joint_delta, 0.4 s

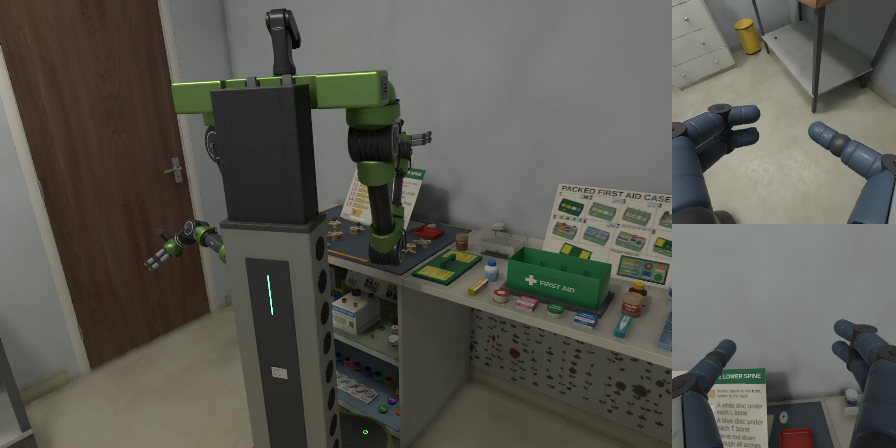R joints 0 11 138 21 -57 79, 630 -239 1260, 92 -38 7, -38 -92 -4, 97, tips 0 -58 145, 12 56 146, -12 56 146. L joints 66 -12 115 -28 -50 131, 112 672 862, -64 59 -48, 75 62 -24, 42, tips 0 30 129, 12 -29 131, -12 -29 130. Torso joints 583. Base. Camera -1101 -532 1507, 89 33 -32, 33 -94 -6

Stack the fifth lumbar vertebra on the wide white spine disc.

R500500499501500500501t500501499i500500500m500500500 L499501499499500501500t500500500i500500500m500500500 B509500560
